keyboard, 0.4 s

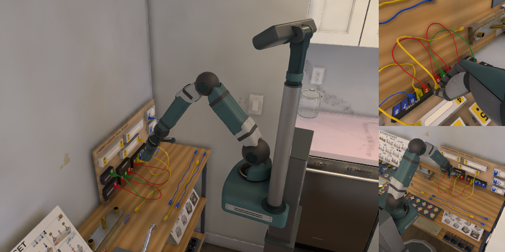R -226 918 1427, -31 53 79, -41 68 -61, 1, tips 15 36 125, 16 58 126, 7 45 63. Camera 1940, 0 47 89, 100 0 0

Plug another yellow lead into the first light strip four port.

> a57 r1 s14 i2 q9 l3 x1
